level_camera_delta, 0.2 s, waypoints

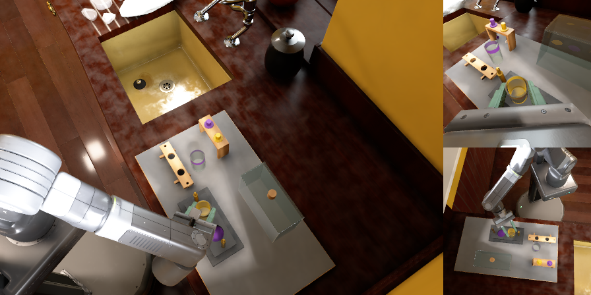R -52 943 260, 24 65 72, 95 0 -32, 44. Camera 1031, 0 90 43, 100 0 0

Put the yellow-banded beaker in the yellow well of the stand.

R500500500500499500515
